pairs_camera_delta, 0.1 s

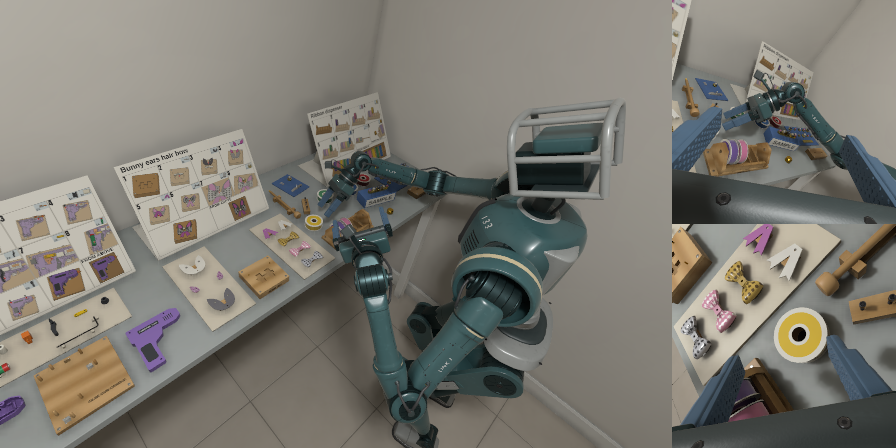R -40 -55 1277, -60 77 19, -30 -44 85, 77. L 58 -12 908, -8 -62 78, 95 -28 -12, 110. Base. Camera 894, 11 -74 -67

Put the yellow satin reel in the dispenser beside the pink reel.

R: position x=-9 y=-3 z=+6 rotation rx=+11.5 ry=-12.2 rz=-3.6
